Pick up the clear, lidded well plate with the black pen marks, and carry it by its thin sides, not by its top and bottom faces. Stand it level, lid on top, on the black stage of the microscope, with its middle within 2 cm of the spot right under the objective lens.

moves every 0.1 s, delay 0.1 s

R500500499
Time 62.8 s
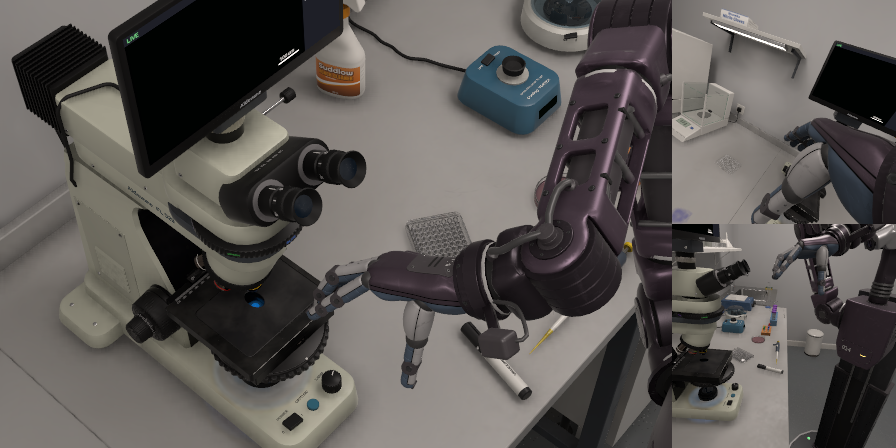C550 R505704383456588483422472556081t513490603i518589604m503590605r489590602l476588586e569671440

R501502501499497500500
R503505504497492499500
R507509510496486497500
R510513516494481496500
R515517523493477496500
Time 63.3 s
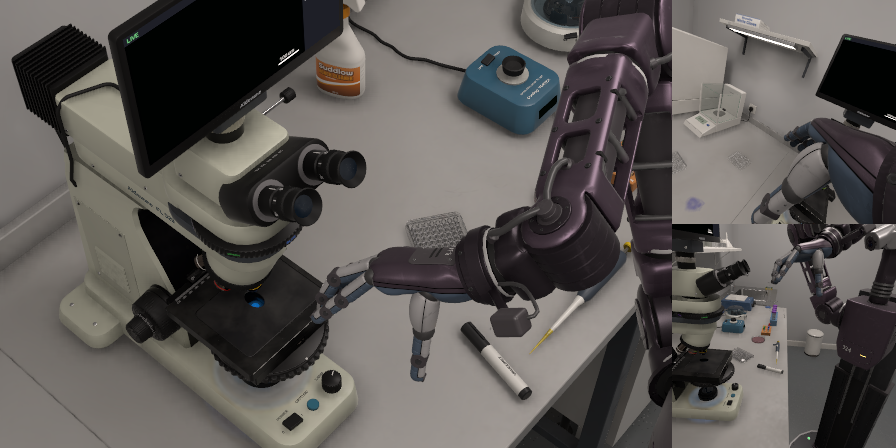C550 R507707386462588473414476545081t513490603i518589604m503590605r489590602l476588586e569675448

R521519529492475496500e499556569
R526520535493474496500e500571569
R529521539494476497500e507579561
R527522541495479498500e515580548
R525523542496482499500e524579538
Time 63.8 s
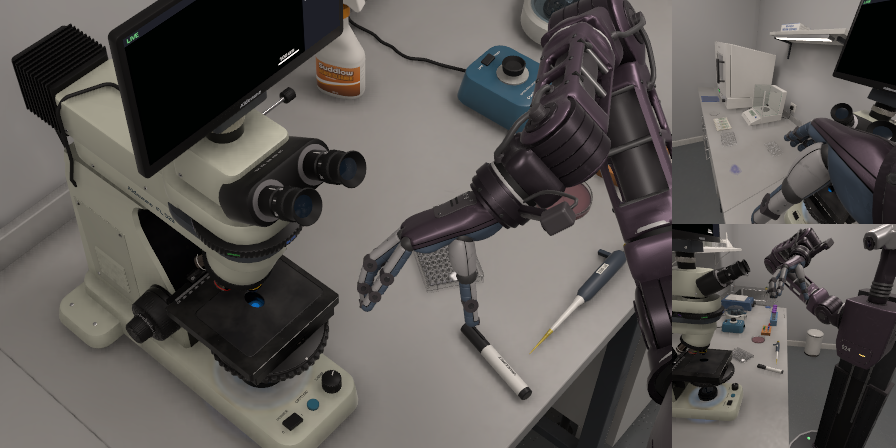C550 R521718405485584449401485504081t513490603i518589604m503590605r489590602l476588586e572713485

R520525544498485500500e528574526
R516526545498489500500
R511527546499491501500
R508528547500493501500
R506529547502495501500e539541498
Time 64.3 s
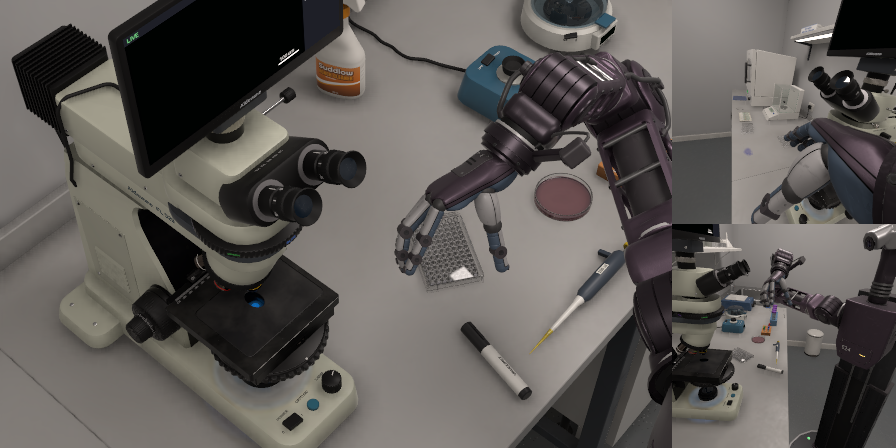C550 R530730426494582443403483486081t513490603i518589604m503590605r489590602l476588586e585741492

R505528546503496501500e542528496
R504527546504497501500e540515494
R504527546505498501500e537508493
R503527546505499501500e536501493
R504527547506499500500e532494494
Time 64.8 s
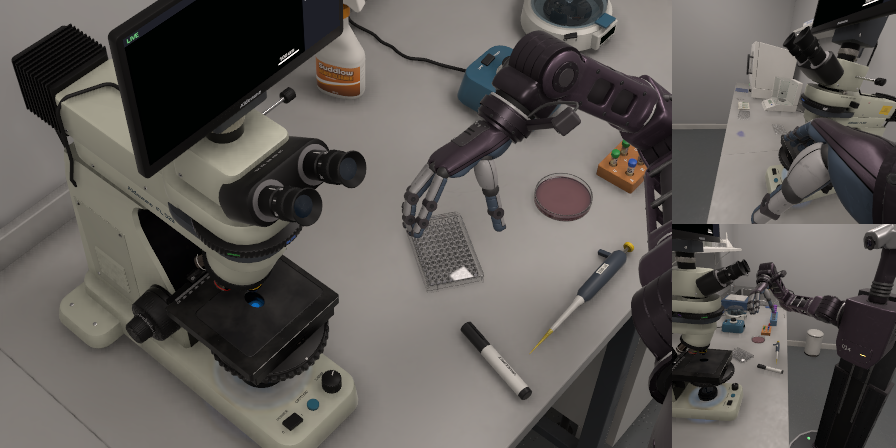C550 R533746453495585447404482479081t513490603i518589604m503590605r489590602l476588586e609755489

R503526548506499500500e526488495
R503526547506499500500e520483496
R503527547507500500500e518482496
R504527545508500500500e511479498
R504527546508499500500e507478499
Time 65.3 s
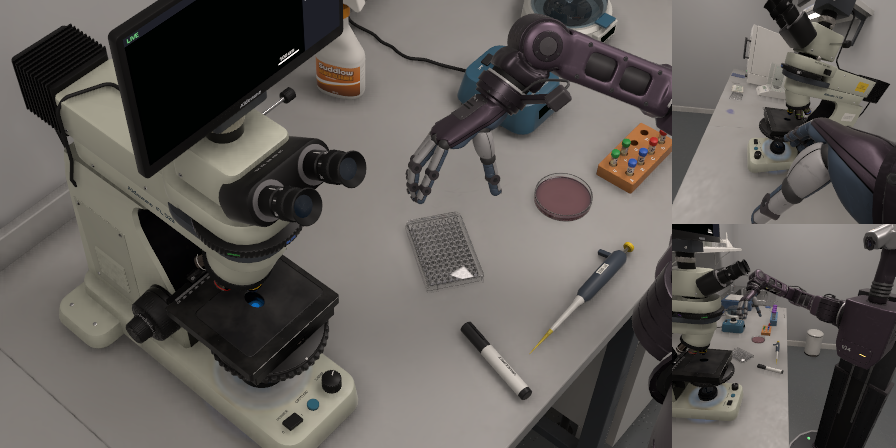C550 R536759476496589455404484477081t513490603i518589604m503590605r489590602l476588586e618749487

R504527545507499500500e499479502
R503529546507499499500e493482502
R503529545508498499500e488491504
R503530541509498499500
R503530536508497499500
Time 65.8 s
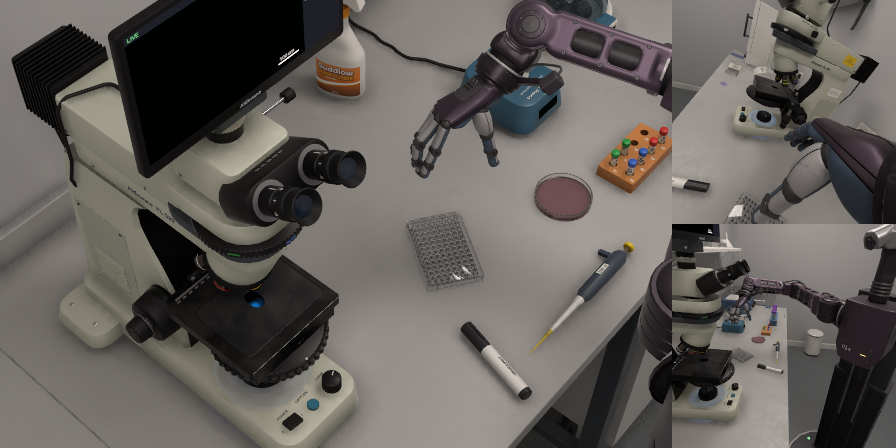C550 R539774501498594467404488473081t513490603i518589604m503590605r489590602l476588586e617740488

R502526528506497499500
R501520519505497499500
R500511509504498499500
R500504503
R500501499
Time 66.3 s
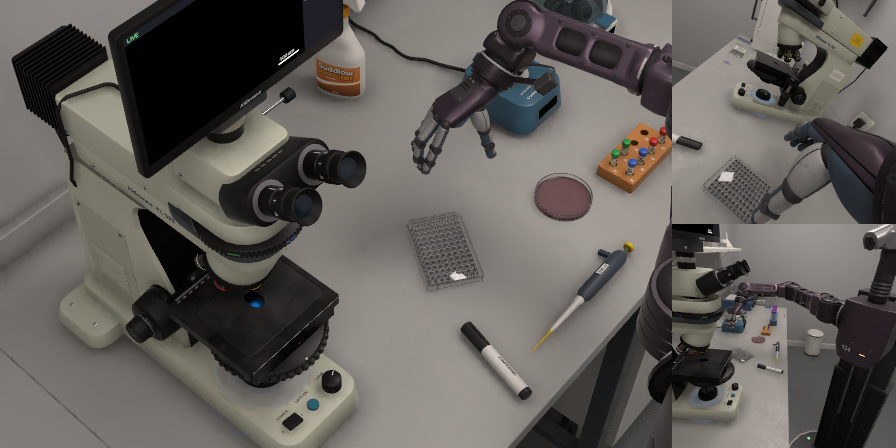C550 R540785512501597475406493468081t513490603i518589604m503590605r489590602l476588586e611742490

hold
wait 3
R499499498
R498498497
hold
hold
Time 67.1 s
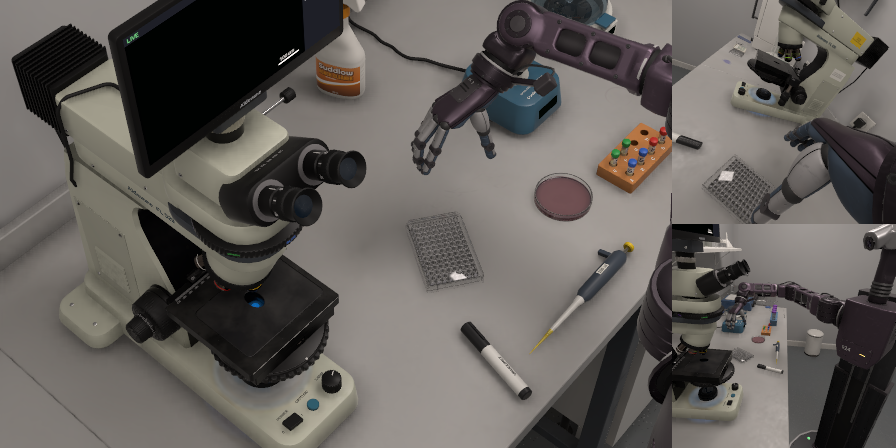C550 R540785512501597475406493468081t513490603i518589604m503590605r489590602l476588586e611742490

hold
R500501499
R500505499e498505500
R500512498e499512501
R499520498e498518500
R499522499e498519501
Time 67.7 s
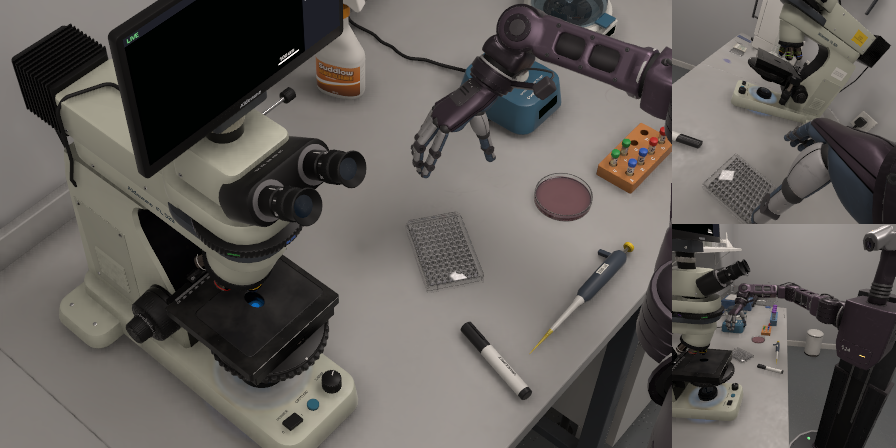C550 R540788512501597475406493468081t513490603i518589604m503590605r489590602l476588586e611746490

R499521499e498519501
R500521499e498521500
R500520498e499521501
R500519499e498521500
R499518499e498520501
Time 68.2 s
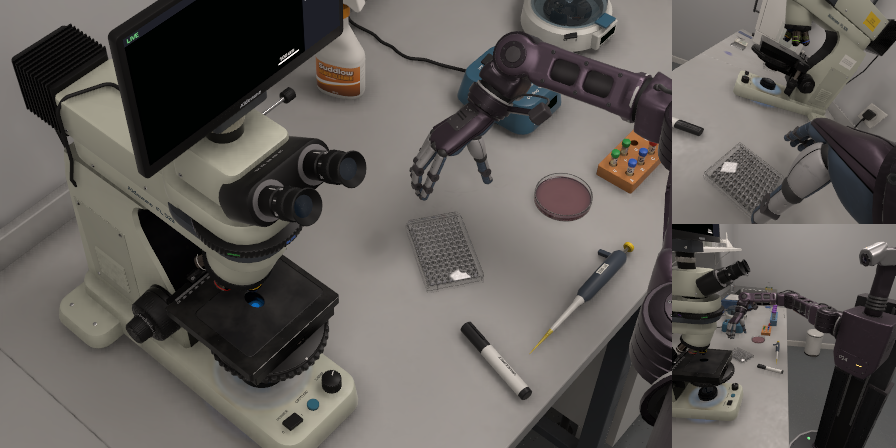C550 R540799512501597475406493468081t513490603i518589604m503590605r489590602l476588586e611754490

R499519499e498521500
R499516498e499520500
R500509498e500516501
hold
hold
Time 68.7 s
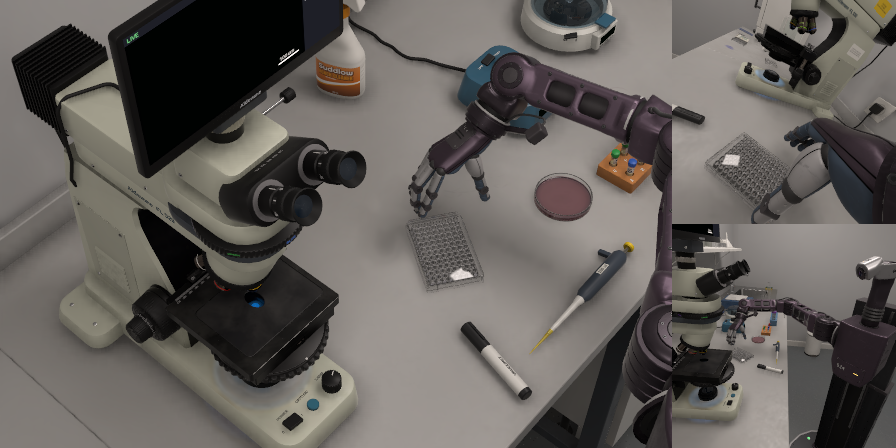C550 R540807512501597475406493468081t513490603i518589604m503590605r489590602l476588586e611764490

hold
hold
hold
Rt500494498i501511495m500507499r499506498l498505496
Ri502509496l496506496
Ri502509496
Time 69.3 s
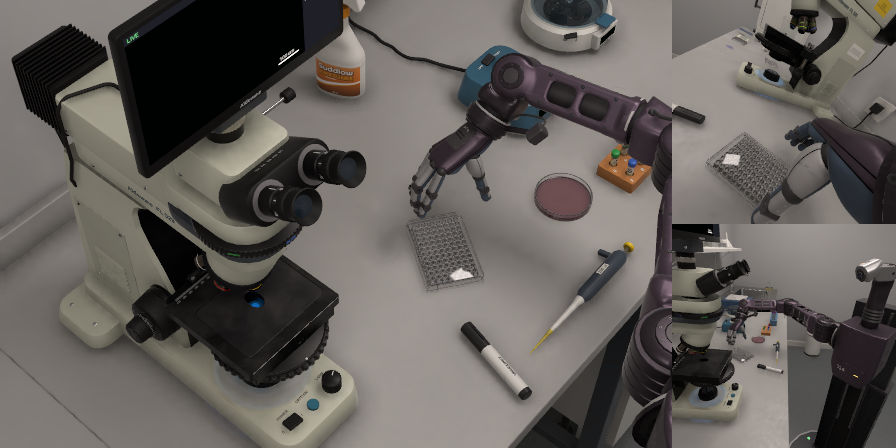C550 R540807512501597475406493468081t513487602i518594602m503593605r489593601l476589585e611764490

Ri502509495l496505496
Ri501509494l497505495
Ri501508495l498505495
Ri501507495
Ri501507495l498505495
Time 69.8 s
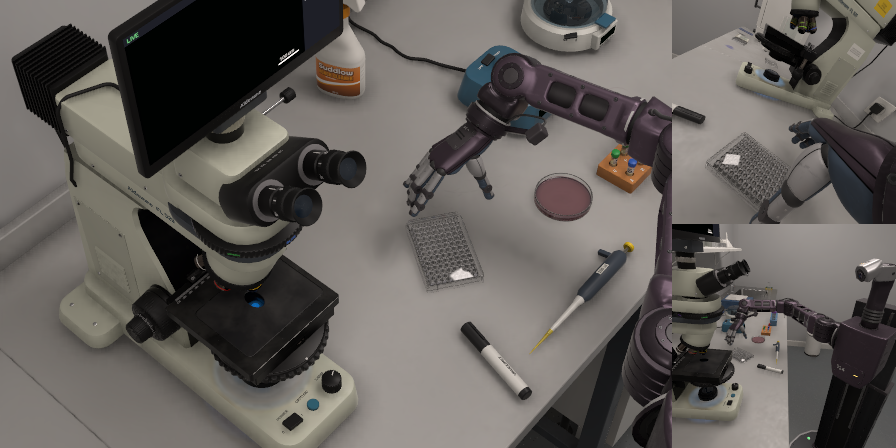C550 R540807512501597475406493468081t512484601i520606596m503596604r489596600l471595580e611764490

Ri500507494l498505495
Ri500504496
Rl499505495
hold
Rl500502498
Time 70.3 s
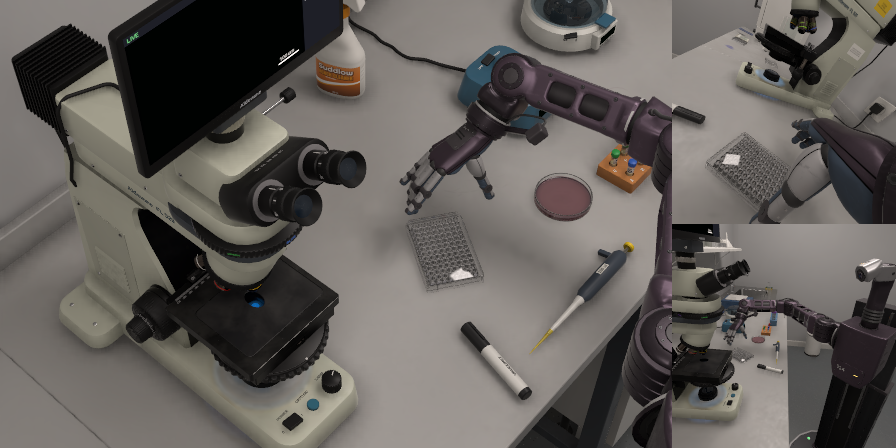C550 R540807512501597475406493468081t513484601i521611591m503596604r489596600l470601575e611764490

R498503498i500502498l499501499
R495509497499500499500l499501499
R492516495
R491522495499501499500i500502498l500501498
R492525495l500501499
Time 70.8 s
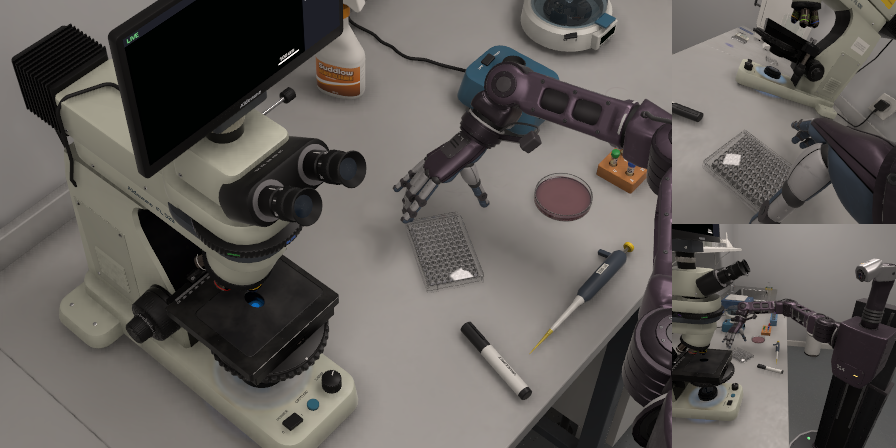C550 R537813511502596474405493468081t513484601i520610592m503596604r489596600l469603573e608765490

R495525496
R498521498i500502498
R500515499500500500500
R500509499
Ri501502498
